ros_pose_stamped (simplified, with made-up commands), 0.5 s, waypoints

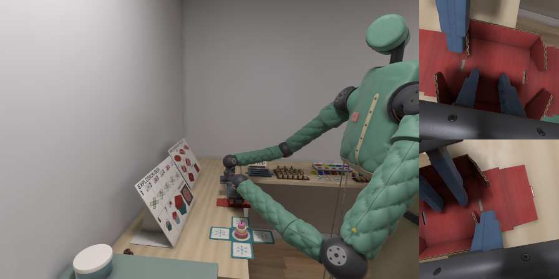R 711 -190 875, 0 43 -90, 100 1 0, 0. L 657 -147 868, 1 -58 -81, -100 -1 0, 30. Base. Camera 696 942 1457, 11 -97 -20, -99 -12 0
right_pose: {position: {x: 0.7109, y: -0.1901, z: 0.8754}, orientation: {x: -0.686, y: -0.693, z: -0.157, w: 0.158}}
right_gripper: {position: 0.0000}
left_pose: {position: {x: 0.6569, y: -0.1466, z: 0.8682}, orientation: {x: 0.676, y: -0.670, z: 0.218, w: 0.213}}
left_gripper: {position: 0.0299}
base: {forward: 0.0000, left: 0.0000, turn_left: 0.000}

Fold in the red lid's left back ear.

right_pose: {position: {x: 0.6965, y: -0.1878, z: 0.8754}, orientation: {x: -0.686, y: -0.692, z: -0.159, w: 0.159}}
right_gripper: {position: 0.0003}
left_pose: {position: {x: 0.6562, y: -0.1464, z: 0.8623}, orientation: {x: 0.678, y: -0.671, z: 0.214, w: 0.210}}
left_gripper: {position: 0.0300}
base: {forward: 0.0000, left: -0.0001, turn_left: -0.001}
